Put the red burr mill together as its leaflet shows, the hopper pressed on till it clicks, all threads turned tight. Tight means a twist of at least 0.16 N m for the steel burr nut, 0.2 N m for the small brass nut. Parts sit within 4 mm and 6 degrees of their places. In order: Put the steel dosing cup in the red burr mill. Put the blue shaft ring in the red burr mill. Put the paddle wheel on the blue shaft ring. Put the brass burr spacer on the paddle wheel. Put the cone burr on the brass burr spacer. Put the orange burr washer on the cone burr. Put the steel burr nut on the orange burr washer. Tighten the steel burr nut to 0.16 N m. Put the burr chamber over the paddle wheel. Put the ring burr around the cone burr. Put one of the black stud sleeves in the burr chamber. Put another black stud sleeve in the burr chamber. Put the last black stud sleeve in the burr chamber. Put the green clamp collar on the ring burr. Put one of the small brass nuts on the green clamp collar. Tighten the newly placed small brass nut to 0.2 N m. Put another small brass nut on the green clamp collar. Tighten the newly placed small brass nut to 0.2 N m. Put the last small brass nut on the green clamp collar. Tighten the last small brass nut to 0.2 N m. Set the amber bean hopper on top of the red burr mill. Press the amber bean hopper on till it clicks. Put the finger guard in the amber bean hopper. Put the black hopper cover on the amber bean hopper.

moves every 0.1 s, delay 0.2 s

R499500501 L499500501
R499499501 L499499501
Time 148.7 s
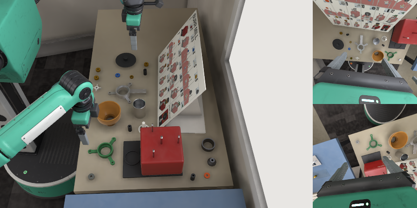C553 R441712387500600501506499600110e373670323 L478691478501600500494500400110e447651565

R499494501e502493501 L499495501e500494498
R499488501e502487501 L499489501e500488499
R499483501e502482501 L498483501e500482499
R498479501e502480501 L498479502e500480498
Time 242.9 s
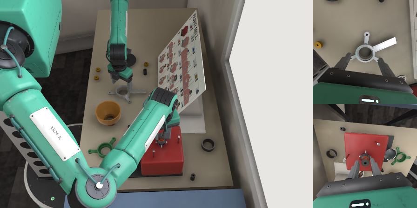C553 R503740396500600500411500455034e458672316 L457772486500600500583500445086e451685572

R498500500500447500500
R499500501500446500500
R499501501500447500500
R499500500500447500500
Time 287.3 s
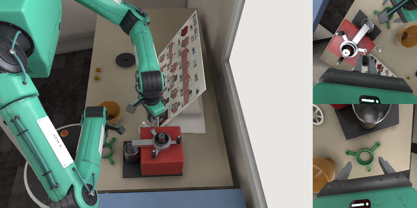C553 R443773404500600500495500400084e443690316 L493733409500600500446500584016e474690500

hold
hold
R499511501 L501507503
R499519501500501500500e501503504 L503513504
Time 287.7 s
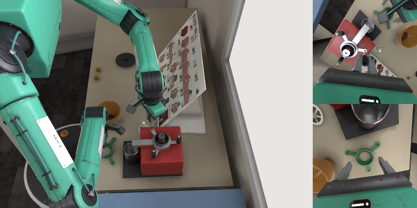C553 R443774404500600500495500400084e443690316 L493733409500600500446500584016e474690500

R499518501 L503514503
R500512501 L501511501
R499511500 L499509500
R499510500 L498507501
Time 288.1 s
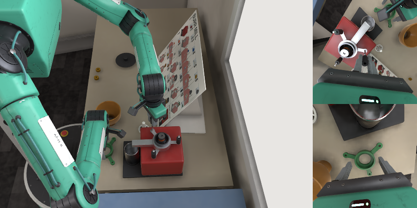C553 R443780404500600500494500400084e443692318 L495739410500600500446500584016e473691501

R499507501 L498505501
L499503501
hold
hold
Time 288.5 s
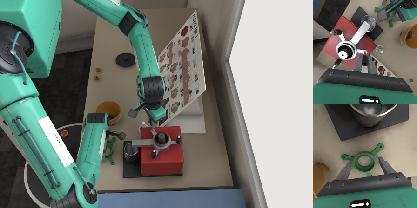C553 R443783404500600500494500400084e442693319 L494741410500600500446500584016e473692501

hold
hold
L499500502
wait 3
L499510501
L499520501
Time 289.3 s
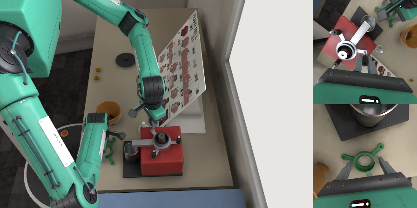C553 R443783404500600500494500400084e442693318 L494741410500600500446500584016e473692501

L499524501
L499522501
L499516501
L499510501
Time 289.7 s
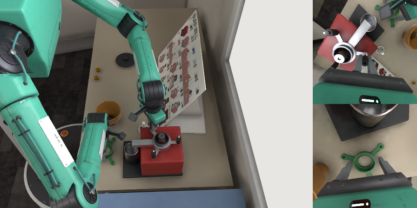C553 R443783404500600500494500400084e442693318 L494748410500600500446500584016e471695500

hold
hold
hold
R499500500500500500472 L499500501500500500512
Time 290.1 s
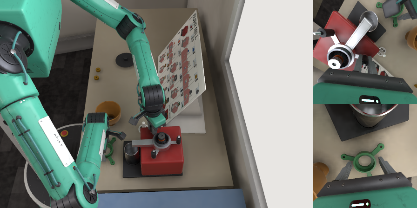C553 R443783404500600500494500400084e443693319 L494752410500600500446500584016e470695500

hold
hold
hold
L500501501
hold
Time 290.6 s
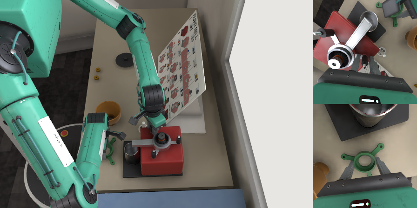C553 R443783404500600500494500400067e442693318 L494752410500600500446500584028e470695500

R500493501 L499492501
R500480501 L499477501
R500467501500496500500 L499467501
R502459501500490500500e513479492 L498464501
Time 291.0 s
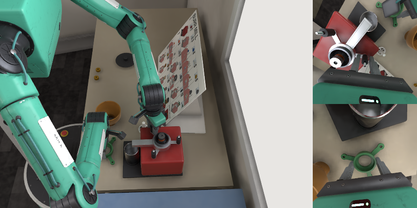C553 R443779404500600500494500400067e443692317 L495747410500600500446500584028e471694501

R506455500500485500500e517474493 L498472511
R512453499499482500500e518471492 L497489530
R518454498499482501500e517469493 L497503546500500500513
R525457498499482501500e516468492 L496509552
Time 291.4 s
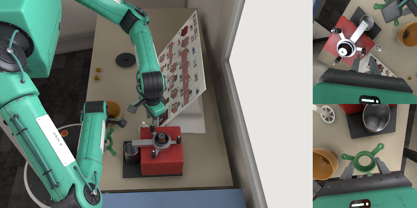C553 R446759403501600500515500401067e449682314 L494736416500600500446500584028e474691507

R532461496500482500500e515465492 L495511553
R537467494500481500500 L495513551
R542472493500481500500 L495513551
R545477494500482500500 L495513551
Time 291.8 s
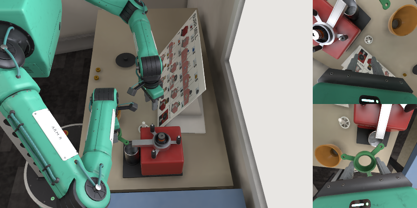C553 R460742402500600500541500409067e455668311 L492740438501600499446501584041e470693528

R546481495500482500500 L495513551
R548484494499482499500 L496514552
R549487494499482499500e513481505 L496514552
R550490495500482500500 L495514551
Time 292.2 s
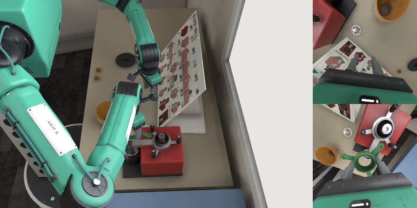C553 R480733399500600500565500424067e458658310 L491746460500600500446501584041e462693549

R545494495500483500500 L496514551
R537499496500486499500 L496515551
R524502498500490499500 L495516551
R509502499 L495515549
